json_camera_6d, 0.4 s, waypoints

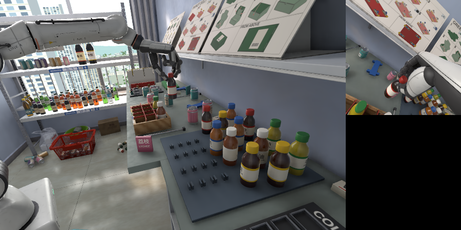R -11 -190 796, 36 82 44, 89 -45 10, 18, tips 22 44 176, 34 82 177, 9 86 177, -14 60 80, -31 60 72. Base. Camera 1219, -8 -92 -39
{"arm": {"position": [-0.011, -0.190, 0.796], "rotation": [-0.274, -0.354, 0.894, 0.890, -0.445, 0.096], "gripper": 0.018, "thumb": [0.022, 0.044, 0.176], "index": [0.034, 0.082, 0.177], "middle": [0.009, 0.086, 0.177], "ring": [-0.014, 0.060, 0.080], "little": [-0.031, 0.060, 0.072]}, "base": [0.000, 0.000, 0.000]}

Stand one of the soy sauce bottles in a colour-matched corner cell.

{"arm": {"position": [-0.107, -0.219, 0.923], "rotation": [-0.353, -0.340, 0.871, 0.867, -0.469, 0.169], "gripper": 0.004, "thumb": [0.023, 0.061, 0.171], "index": [0.032, 0.076, 0.175], "middle": [0.009, 0.078, 0.174], "ring": [-0.015, 0.060, 0.080], "little": [-0.030, 0.059, 0.072]}, "base": [0.000, 0.000, 0.000]}
